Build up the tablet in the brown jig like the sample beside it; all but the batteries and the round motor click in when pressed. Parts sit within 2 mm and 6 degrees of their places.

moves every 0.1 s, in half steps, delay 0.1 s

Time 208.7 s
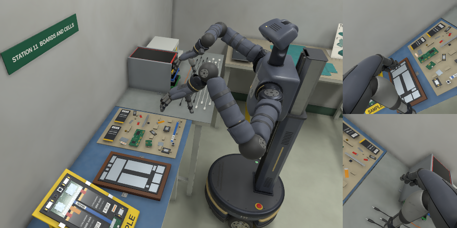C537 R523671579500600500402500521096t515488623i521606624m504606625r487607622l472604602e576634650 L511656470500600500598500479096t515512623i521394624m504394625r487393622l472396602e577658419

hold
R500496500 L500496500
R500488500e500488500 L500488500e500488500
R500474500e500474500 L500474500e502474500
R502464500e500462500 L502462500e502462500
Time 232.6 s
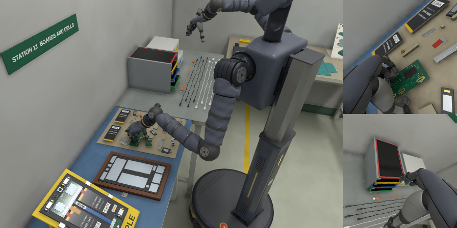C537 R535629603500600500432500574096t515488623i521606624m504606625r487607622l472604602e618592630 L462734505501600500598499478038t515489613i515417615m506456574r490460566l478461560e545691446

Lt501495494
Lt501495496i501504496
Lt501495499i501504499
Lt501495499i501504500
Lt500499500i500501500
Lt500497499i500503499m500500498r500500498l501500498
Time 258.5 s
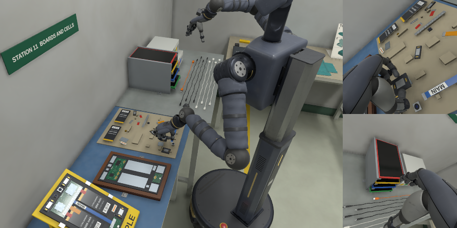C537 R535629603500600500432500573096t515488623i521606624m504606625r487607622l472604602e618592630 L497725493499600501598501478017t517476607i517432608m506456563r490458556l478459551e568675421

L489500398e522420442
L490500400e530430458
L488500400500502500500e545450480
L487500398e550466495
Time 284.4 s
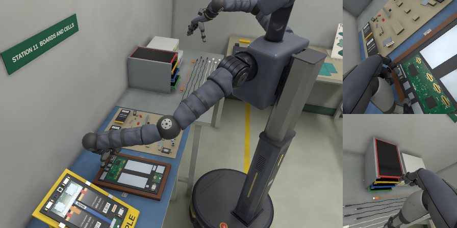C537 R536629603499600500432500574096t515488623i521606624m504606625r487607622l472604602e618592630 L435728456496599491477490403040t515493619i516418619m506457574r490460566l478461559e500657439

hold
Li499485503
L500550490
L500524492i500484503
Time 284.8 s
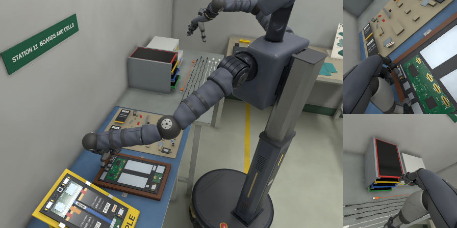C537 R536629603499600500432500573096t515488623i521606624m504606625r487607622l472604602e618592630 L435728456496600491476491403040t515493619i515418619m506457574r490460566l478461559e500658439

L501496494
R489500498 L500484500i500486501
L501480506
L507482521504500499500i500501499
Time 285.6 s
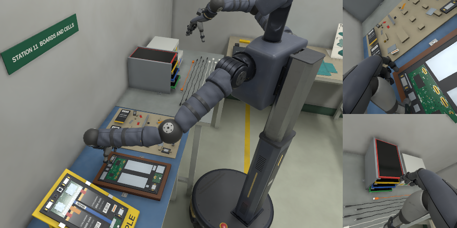C537 R535629603500600500432500574096t515488623i521606624m504606625r487607622l472604602e619592630 L437724463499600497477497403044t515493619i515411621m506457574r490460566l478461559e503658435

Lt498500500
L502500502t499500500
Lt501500500
L500500500t502498497i500504494
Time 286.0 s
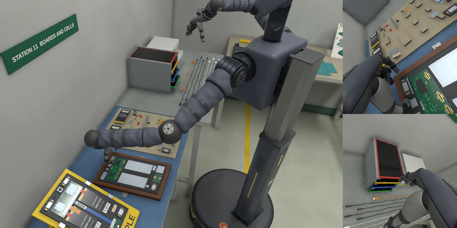C537 R535629603500600500432500574096t515488623i521606624m504606625r487607622l472604602e618592630 L438725465500600500477500403043t513493620i515413620m506457574r490460566l478461559e504660436

L500494500t502496492i500505492
L500494500t501496492i500504492
L498520500502502500500t500496493i500503495
L496544499502504500500t500498500i500503499
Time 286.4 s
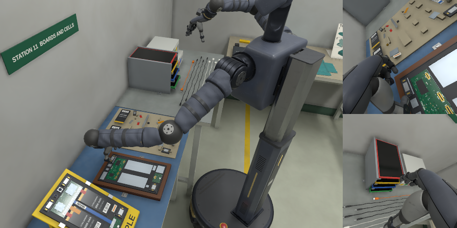C537 R535629603500600500432500573096t515488623i521606624m504606625r487607622l472604602e618592630 L437724465500600500477500403035t515488612i515419612m506457574r490460566l478461559e504659436

L496536501t500499498i500501499
L498514500500502500500t500498500i500502499
L500502500t500495499i501504499m500500497r500500497l500499498
Lt500500499i500499500m500500501r500501500l501500500
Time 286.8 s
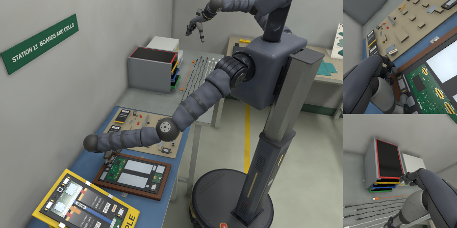C537 R534629603500600500432500574096t515488623i521606624m504606625r487607622l472604602e618592630 L437730465501600501475501403031t515486610i515422610m506457574r490460566l478461559e501661441

Li500498500m500500501r500500501
Ll500500501
L500504500
L500508498
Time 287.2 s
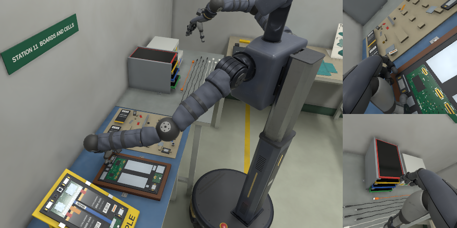C537 R535629603500600500432500574096t515488623i521606624m504606625r487607622l472604602e618592630 L437730465501600501475501403032t515486609i516420610m506457574r490460566l479461559e501661441

L500510500
L500508500
hold
hold
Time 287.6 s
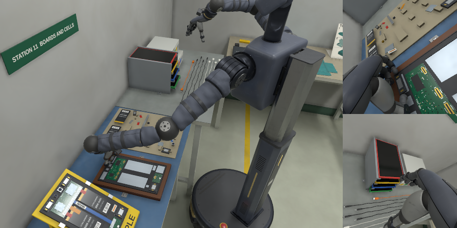C537 R535629603500600500432500574096t515488623i521606624m504606625r487607622l472604602e618592630 L437732465501600501475502403032t515486609i516421609m506457574r490460566l478461559e500661443

hold
Lt501495497i500504498
hold
Li501504499
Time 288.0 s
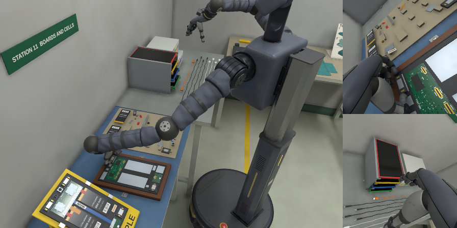C537 R535629603500600500432500574096t515488623i521606624m504606625r487607622l472604602e618592630 L437732465501600501475502403028t516483608i516423608m506457574r490460566l478461559e500661443

Lt501495500i501505500
Li501505500
Lt500501500i500501500
Lt500498499i500503499m500500499r500500499
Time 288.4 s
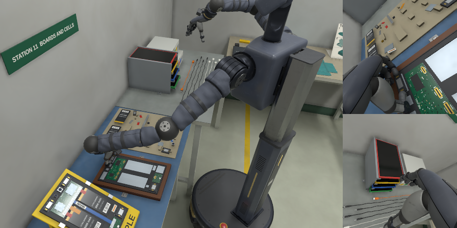C537 R535629603500600500432500574096t515488623i521606624m504606625r487607622l472604602e618592630 L437732465501600501475501403024t517480607i517426608m506457574r490460566l478461559e500661443

Li500503498m500500497r500500497l501500497
Lt500496499i500504499
Lt500495499m500500497r500500497
Li501505499m500500497r500500497l500500498
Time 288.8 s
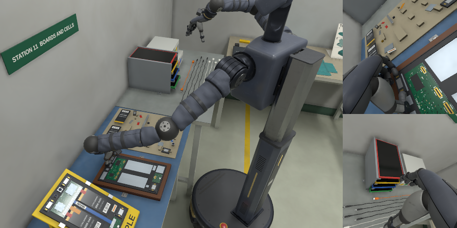C537 R535629603500600500432500574096t515488623i521606624m504606625r487607622l472604602e618592630 L437732465501600501475501403024t517481607i516427608m506457572r490460564l479461557e500661443

Lt500494499i501506498m500500497r500500497l500500498
Lm500500497r500500497l500499498
L500498500
L500490500m500500497r500499497l501499498
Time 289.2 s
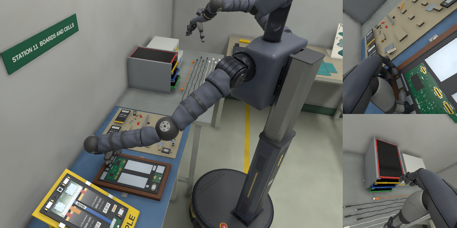C537 R535629603500600500432500574096t515488623i521606624m504606625r487607622l472604602e618592630 L437732465501600501475501403024t516480607i517427608m506457568r490460560l479460554e500661443

L500484500
Lm500500497r500499498l500499498
hold
R500500500 Lm500499498r499499498l499499499
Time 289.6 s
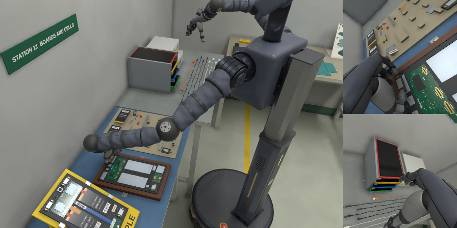C537 R535629603500600500432500574096t515488623i521606624m504606625r487607622l472604602e618592630 L437730465500600501475501403024t516480607i517427608m506456565r491459558l479459552e501661441

hold
L502502502
L504506501502498502500m500499499r500498499
L504508499
L504510499
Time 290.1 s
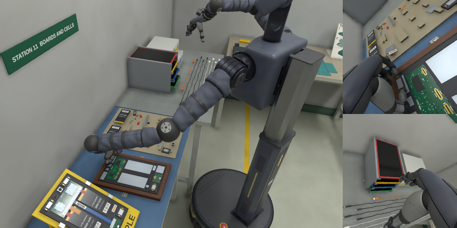C537 R535629603500600500432500574096t515488623i521606624m504606625r487607622l472604602e618592630 L437731465500600502476502403025t516480607i517427608m506455563r490457556l478458551e502661441

L500508500500500502500
hold
hold
Lt500495499i501505499
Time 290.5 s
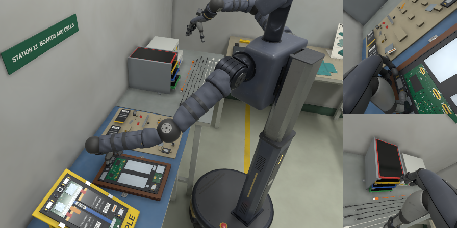C537 R535629603500600500432500574096t515488623i521606624m504606625r487607622l472604602e618592630 L437732465499600502476502403025t517480607i517427608m506455562r490457556l478458551e502662441

Lt500498499i500502499
Lt500501500i500499500
Lt499502500i499498500
Lt498504500i499497500
Lt500503500i500497500m500500501
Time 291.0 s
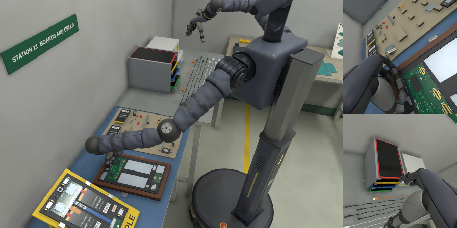C537 R535629603500600500432500573096t515488623i521606624m504606625r487607622l472604602e618592630 L437732465499600502476502403025t517481607i517426608m506455562r490457556l478458551e502662441

Lm500501505r500501502l500501501
Lm500501506r500502506l501503503
Li500499500m500501505r500502506
Lm500501504l501501503
